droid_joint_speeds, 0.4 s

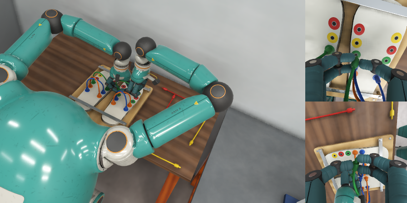R joints 143 74 -88 123 -64 85 85, 406 -135 928, 0 2 -100, -99 13 1, 5, tips 0 -13 129, 12 9 131, -12 9 130. L joints 127 39 -80 102 -81 86 10, 443 -33 834, 0 0 -100, 16 -99 0, 6, tips 0 13 128, 12 -10 130, -12 -10 129. Torso joints 329. Base. Camera -280 -398 1752, 62 17 -76, 43 -89 15

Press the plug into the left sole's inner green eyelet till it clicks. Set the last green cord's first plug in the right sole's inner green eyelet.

[0.01, 0.00, 0.01, -0.01, 0.02, 0.02, 0.00, 1.00, 0.000, 0.000, 0.000, 0.000, 0.000, 0.000, 0.000, 0.000, 0.000, 0.00, 0.00, 0.00, 0.00, 0.00, 0.00, 0.00, 0.93, 0.000, 0.010, 0.002, 0.000, -0.011, -0.001, 0.000, -0.012, 0.000, 0.000, 0.000, 0.000, 0.000]
